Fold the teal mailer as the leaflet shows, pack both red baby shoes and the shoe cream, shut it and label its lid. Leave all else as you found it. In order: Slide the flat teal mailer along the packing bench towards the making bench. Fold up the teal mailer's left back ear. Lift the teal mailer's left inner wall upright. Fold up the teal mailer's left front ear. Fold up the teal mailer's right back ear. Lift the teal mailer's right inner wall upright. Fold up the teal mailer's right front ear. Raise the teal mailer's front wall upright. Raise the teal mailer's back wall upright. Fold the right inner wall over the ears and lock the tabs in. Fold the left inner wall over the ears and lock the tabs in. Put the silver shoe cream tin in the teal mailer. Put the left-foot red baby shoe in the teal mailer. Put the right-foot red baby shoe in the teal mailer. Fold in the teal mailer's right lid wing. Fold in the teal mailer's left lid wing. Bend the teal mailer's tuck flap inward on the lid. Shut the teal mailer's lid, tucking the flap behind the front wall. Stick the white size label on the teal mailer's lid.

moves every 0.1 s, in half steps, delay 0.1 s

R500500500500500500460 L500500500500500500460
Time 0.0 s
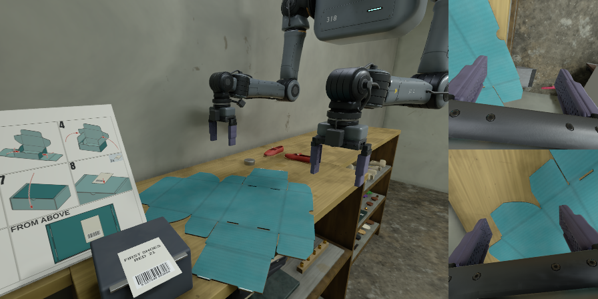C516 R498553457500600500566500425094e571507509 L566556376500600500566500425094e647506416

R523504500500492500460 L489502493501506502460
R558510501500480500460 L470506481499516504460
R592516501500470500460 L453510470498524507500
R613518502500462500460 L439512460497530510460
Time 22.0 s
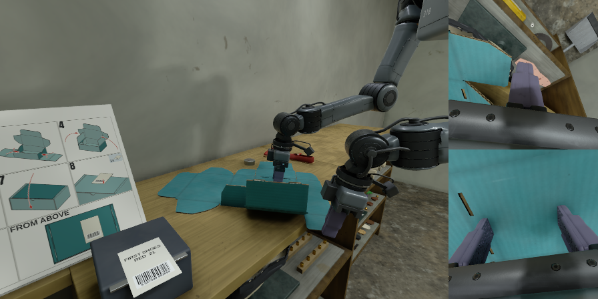C516 R545586433491600502477500403090e637512453 L559586362478597506477501403000e654512329

L506502513e496500497
L506500513e497500495
L504496509e499502496
L503488507e500500498
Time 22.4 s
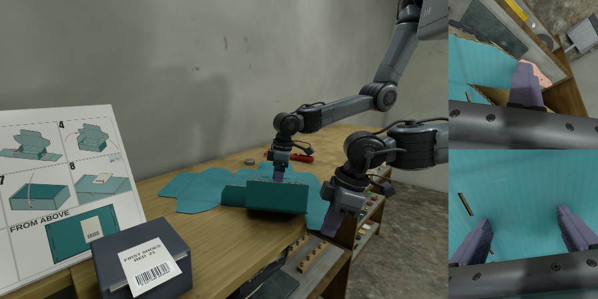C516 R545586433491600502477500403090e637512453 L559587364478597506477501403000e653512328

L503480507e505498497
L504474509502500502500e507496495
L505468515503500507500e509494485
L506462522502500509500e505494474
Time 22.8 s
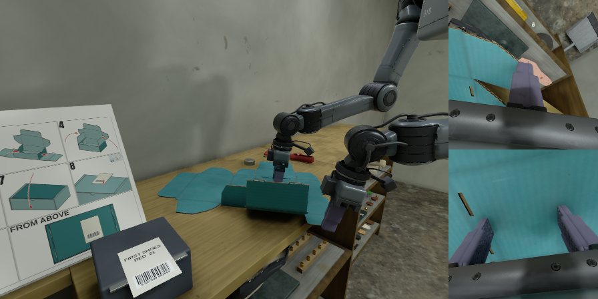C516 R546586433491600502477500403090e637512453 L560582365477597506477500403000e654511325

L508460532502500509500e494494466
L510464545504500509500e481496460
L513474558505500507500
L515486568
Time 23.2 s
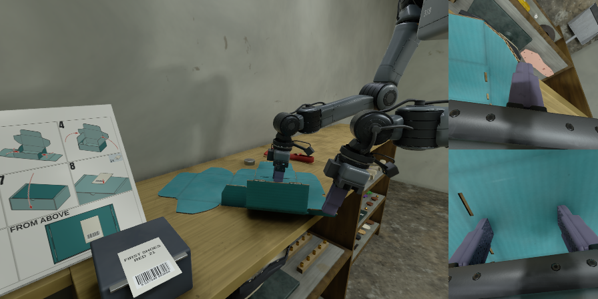C516 R546586433491600502477500403090e637512453 L561573371471595506477500403000e649510315

L518500567
L517512560500500498500
L518528554499500494500
L516540546500500490500
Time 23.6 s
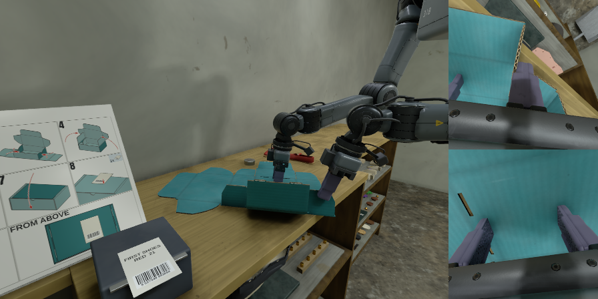C516 R546586433491600502477500403090e637512453 L564573384470595507477500403000e638512314

L512544531498500489500
L507544518498500491500
L505534507499502494500
L504520503
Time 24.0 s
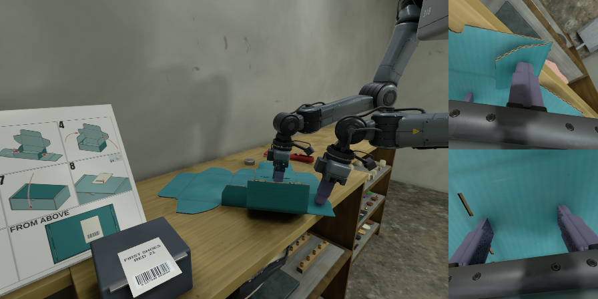C516 R546586433491600502477500403090e637512453 L566583392477597506477500403000e637515323

L502492492500500502500
L500458480502500509500
R508508502 L497430473503500515500
R499488504 L498414479504500519500
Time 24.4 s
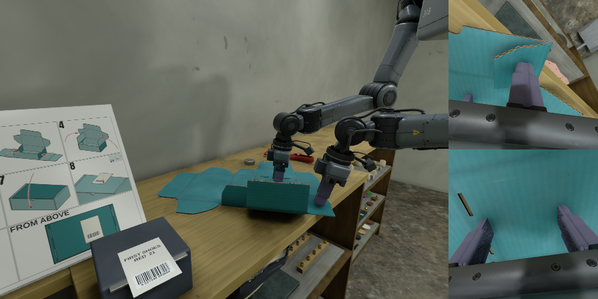C516 R546586433491600502477500403090e637512453 L565578390474596507477501403000e636513316

R485472536500502500460 L471432503502500511540
R463466585500502500460 L427478533498500491540
R458472624500500500460 L397508560496500481540
R457474630500500500460 L394516563494500477540
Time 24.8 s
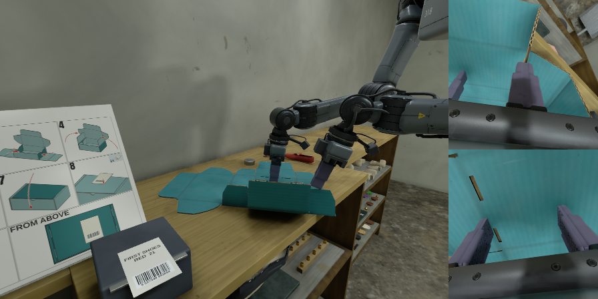C516 R542582442492600502477500403085e635512455 L558568391470595507477500403005e629514318

R453492619500500500460 L400532552495500475540
R442514611500500500460 L417558549495500475540
R448530592502500500460 L447570543494500478540
R460532560502500500460 L470560527497500485528
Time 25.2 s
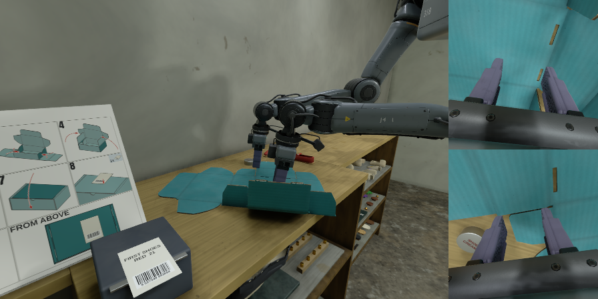C516 R531580469492600502477500403043e624507463 L536576404490599503477501403062e615516349

R478526528500500500471 L491548506498500491500
L505540497
L507526495
R502502500 L507518495
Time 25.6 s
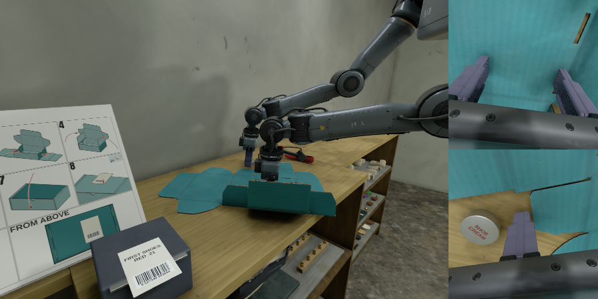C516 R525585478492600502477500403000e615500467 L533586407498600501477501403091e608513359

hold
hold
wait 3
R504502499
hold
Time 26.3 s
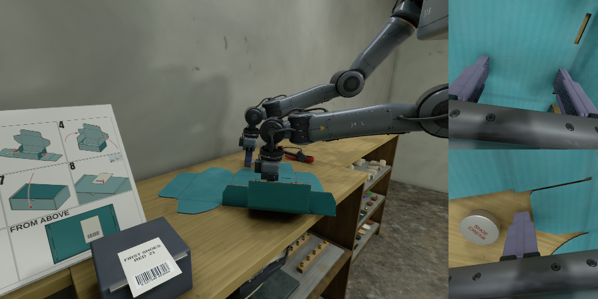C516 R525585478492600502477500403000e615500467 L533586407497600501477500403090e608513358

hold
hold
R504508503
R504516501500498500500
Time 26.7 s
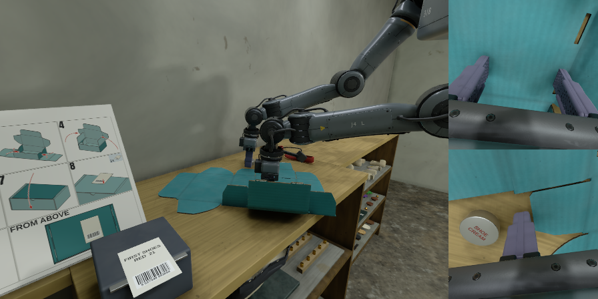C516 R525586478492600502477500403000e615500467 L533586407497600501477500403090e608513358

R501512494
R498502487
R497502483
R497502483
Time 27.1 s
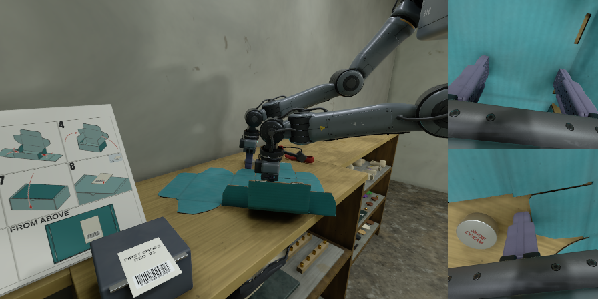C516 R525587477492600502478500403000e614500467 L533586407497600501477500403090e608513358

R500496488
R500488490
R500480488500500502500
R499472484499500506500
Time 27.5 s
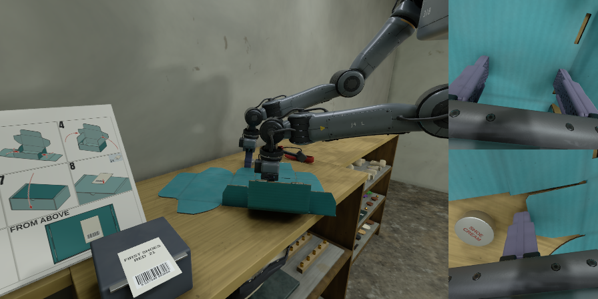C516 R525584476491600503477501403000e615501466 L533586407498600501477500403090e608513358

R498466477498500508500
R498462469500500508500
R496464456500500508500
R494472446498498508500
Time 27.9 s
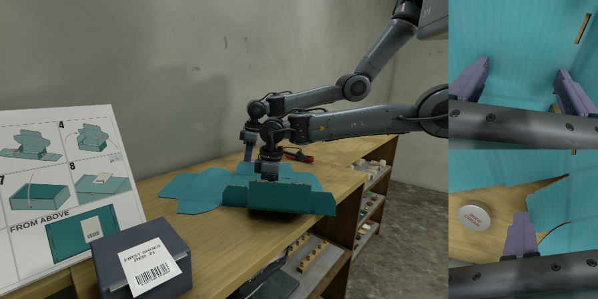C516 R524577473486599505477502403000e620504465 L533586407498600501477500403090e608513358

R490484433497498506500
R490500425497500504500
R488506435498502500500
R489518441499500496500
